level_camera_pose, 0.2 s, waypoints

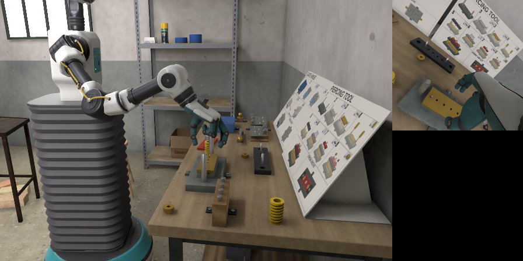R 34 302 894, 0 100 0, 99 0 -15, 63, tips 15 8 124, 24 86 125, 6 86 125, -10 40 63, -21 39 58. Base. Camera 411, 0 28 96, 100 1 0
R508576474500600500599500485063t500500500i500500500m500500500r500500500l500500500 B500500500

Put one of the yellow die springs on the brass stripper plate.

R509570486500600500599500485063r500500502l500500501
